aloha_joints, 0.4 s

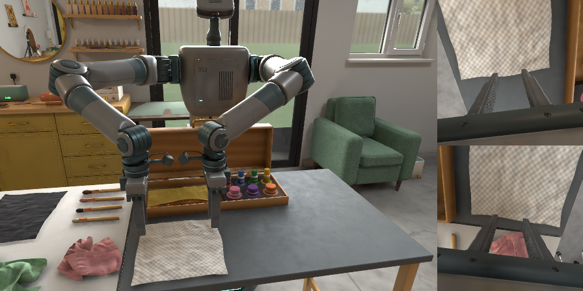R joints 95 41 -115 90 -86 69 -43, 651 -293 86, -2 -1 -100, 100 1 -2, 51. L joints 95 -3 -119 70 -73 65 -22, 648 -83 87, -1 0 -100, -100 -2 1, 48. Torso joints 743. Base. Camera 1376 -188 600, -92 15 -36, 15 99 1
[1.664, -0.046, -2.073, 1.215, -1.281, 1.138, -0.383, 0.38, 1.649, 0.713, -2.003, 1.565, -1.500, 1.207, -0.754, 0.40, 0.743, 0.000, 0.000, 0.000]

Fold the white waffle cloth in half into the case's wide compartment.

[1.591, -0.076, -2.089, 1.101, -1.305, 1.119, -0.444, 0.38, 1.583, 0.672, -2.001, 1.469, -1.520, 1.158, -0.795, 0.40, 0.743, 0.000, 0.000, 0.000]
